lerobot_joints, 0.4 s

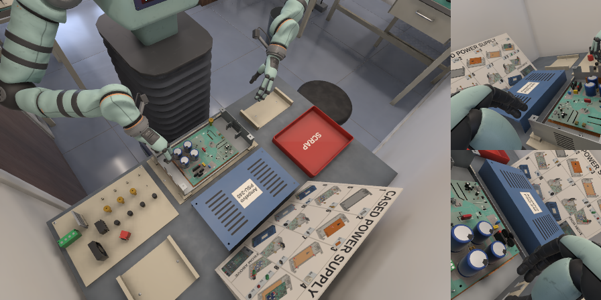R joints 1 48 -20 131 51 -83 51, 363 -246 93, 1 -2 -100, 96 27 0, 27, tips 12 19 104, 17 59 105, 4 60 105. L joints 56 74 -83 124 47 -14 65, 380 123 152, -12 -49 -86, -83 53 -19, 78, tips 12 6 104, 18 -84 105, 3 -85 106. Torso joints 322. Base. Camera 699 -352 731, -31 37 -88, 65 75 8
{"right_j1.pos": 1.5, "right_j2.pos": 48.1, "right_j3.pos": -19.8, "right_j4.pos": 130.6, "right_j5.pos": 51.3, "right_j6.pos": -83.3, "right_j7.pos": 51.5, "right_grip.pos": 34, "right_thumb_x.pos": 12.3, "right_thumb_y.pos": 19.4, "right_thumb_z.pos": 104.2, "right_index_x.pos": 17.5, "right_index_y.pos": 59.4, "right_index_z.pos": 105.4, "right_middle_x.pos": 3.8, "right_middle_y.pos": 59.5, "right_middle_z.pos": 105.0, "left_j1.pos": 56.5, "left_j2.pos": 74.2, "left_j3.pos": -82.7, "left_j4.pos": 123.6, "left_j5.pos": 47.2, "left_j6.pos": -13.7, "left_j7.pos": 65.4, "left_grip.pos": 96, "left_thumb_x.pos": 12.4, "left_thumb_y.pos": 5.6, "left_thumb_z.pos": 104.3, "left_index_x.pos": 17.8, "left_index_y.pos": -84.5, "left_index_z.pos": 105.1, "left_middle_x.pos": 3.4, "left_middle_y.pos": -84.8, "left_middle_z.pos": 105.5, "t1.pos": 322.4, "forward.pos": 0.0, "left.pos": 0.0, "turn_left.pos": 0.0}

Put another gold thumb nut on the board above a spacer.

{"right_j1.pos": -3.6, "right_j2.pos": 64.0, "right_j3.pos": -11.4, "right_j4.pos": 118.3, "right_j5.pos": 72.0, "right_j6.pos": -59.0, "right_j7.pos": 19.8, "right_grip.pos": 35, "right_thumb_x.pos": 12.5, "right_thumb_y.pos": 19.6, "right_thumb_z.pos": 104.3, "right_index_x.pos": 17.4, "right_index_y.pos": 58.6, "right_index_z.pos": 105.4, "right_middle_x.pos": 3.8, "right_middle_y.pos": 59.8, "right_middle_z.pos": 105.3, "left_j1.pos": 56.5, "left_j2.pos": 74.1, "left_j3.pos": -82.7, "left_j4.pos": 123.5, "left_j5.pos": 47.2, "left_j6.pos": -13.8, "left_j7.pos": 65.4, "left_grip.pos": 96, "left_thumb_x.pos": 12.4, "left_thumb_y.pos": 6.5, "left_thumb_z.pos": 104.3, "left_index_x.pos": 17.7, "left_index_y.pos": -85.0, "left_index_z.pos": 105.0, "left_middle_x.pos": 3.3, "left_middle_y.pos": -84.4, "left_middle_z.pos": 104.7, "t1.pos": 322.7, "forward.pos": 0.0, "left.pos": -0.1, "turn_left.pos": 0.0}
